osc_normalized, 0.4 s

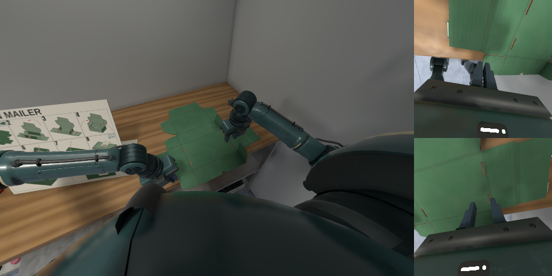R 446 -263 64, 15 2 -99, 12 -99 0, 32. L 352 16 45, 7 -32 -95, 11 -94 33, 4. Base. Head -20 50. Camera 102 -26 544, 60 -22 -77, -34 -94 0

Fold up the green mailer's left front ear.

[0.204, 0.288, -0.182, 0.011, -0.078, 0.000, -0.55, -0.164, -0.012, -0.238, -0.132, 0.009, -0.014, 0.99, 0.000, 0.000, 0.000, 0.000, 0.000]
